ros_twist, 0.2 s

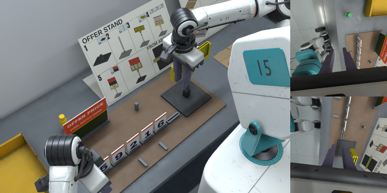R 415 -140 267, -1 -8 -100, 100 -9 0, 24. L 330 295 287, -2 -23 -97, 100 -8 0, 30. Base. Camera -25 497 1146, 43 -45 -78, -73 -68 -1

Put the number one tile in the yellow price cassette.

right_twist: {linear: {x: 0.050, y: 0.173, z: -0.155}, angular: {x: 0.10, y: -0.01, z: 0.00}}
right_gripper: {position: 0.024}
left_twist: {linear: {x: 0.000, y: 0.000, z: 0.000}, angular: {x: 0.00, y: 0.00, z: 0.00}}
left_gripper: {position: 0.030}
cmd_vel: {linear: {x: 0.000, y: 0.000}, angular: {z: 0.00}}
